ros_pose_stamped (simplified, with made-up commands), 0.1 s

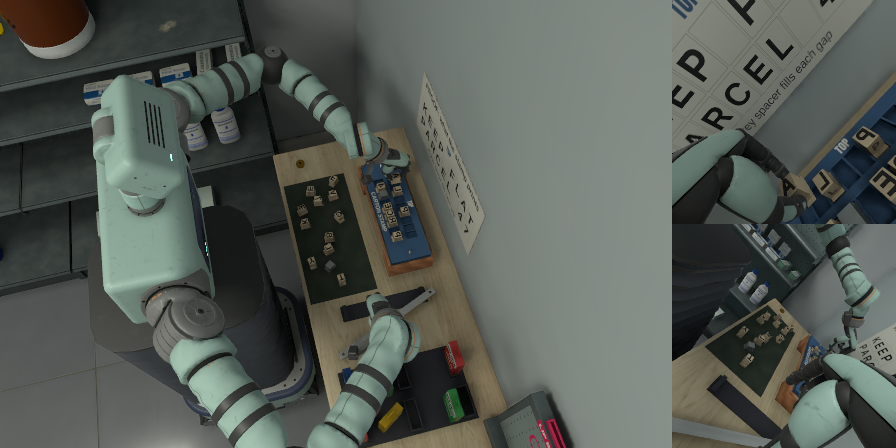R 398 -234 178, 0 0 -100, 9 100 0, 60, tips 13 -11 103, 13 88 104, 5 36 63. L 560 134 114, 0 1 -100, -100 1 0, 7, tips 13 -25 104, 13 -52 105, 6 -37 53. Base. Camera 276 -570 1321, 7 45 -89, 97 -24 -4
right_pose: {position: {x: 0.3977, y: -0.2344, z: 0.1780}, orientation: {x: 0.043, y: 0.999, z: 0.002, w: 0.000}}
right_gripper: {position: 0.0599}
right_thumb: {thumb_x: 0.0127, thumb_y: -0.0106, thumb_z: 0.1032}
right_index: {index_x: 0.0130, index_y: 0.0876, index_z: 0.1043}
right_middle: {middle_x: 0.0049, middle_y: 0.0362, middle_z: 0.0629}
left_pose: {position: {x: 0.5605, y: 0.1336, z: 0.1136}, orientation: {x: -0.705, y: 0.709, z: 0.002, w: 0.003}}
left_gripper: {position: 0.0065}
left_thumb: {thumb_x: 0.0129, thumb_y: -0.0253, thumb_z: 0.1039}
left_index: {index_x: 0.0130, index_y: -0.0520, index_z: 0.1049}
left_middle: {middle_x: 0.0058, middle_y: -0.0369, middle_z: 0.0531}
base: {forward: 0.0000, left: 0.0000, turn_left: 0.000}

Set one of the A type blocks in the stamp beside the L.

right_pose: {position: {x: 0.3976, y: -0.2343, z: 0.1780}, orientation: {x: 0.043, y: 0.999, z: 0.003, w: 0.000}}
right_gripper: {position: 0.0601}
right_thumb: {thumb_x: 0.0126, thumb_y: -0.0103, thumb_z: 0.1033}
right_index: {index_x: 0.0137, index_y: 0.0890, index_z: 0.1043}
right_middle: {middle_x: 0.0050, middle_y: 0.0362, middle_z: 0.0627}
left_pose: {position: {x: 0.5599, y: 0.1334, z: 0.1046}, orientation: {x: -0.705, y: 0.709, z: 0.002, w: 0.003}}
left_gripper: {position: 0.0000}
left_thumb: {thumb_x: 0.0135, thumb_y: -0.0341, thumb_z: 0.1011}
left_index: {index_x: 0.0150, index_y: -0.0421, index_z: 0.1019}
left_middle: {middle_x: 0.0058, middle_y: -0.0369, middle_z: 0.0537}
base: {forward: 0.0000, left: -0.0002, turn_left: 0.000}
